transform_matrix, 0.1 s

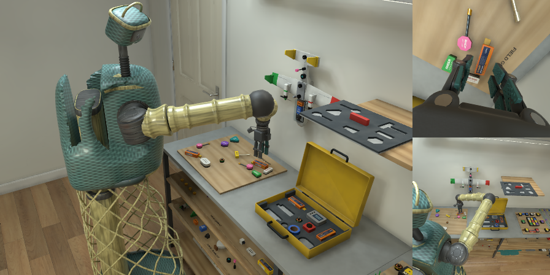R 736 79 107, 0 0 -100, 82 57 0, 45. Base. Camera 80 -1703 1188, 17 87 -46, 98 -20 -2
matrix: -0.571 0.821 0.005 0.736 0.821 0.571 -0.003 0.079 -0.005 0.002 -1.000 0.107; gripper: 0.045
base: 0.000 0.000 0.000

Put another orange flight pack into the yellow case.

matrix: -0.572 0.820 0.002 0.736 0.820 0.572 -0.006 0.084 -0.006 -0.002 -1.000 0.099
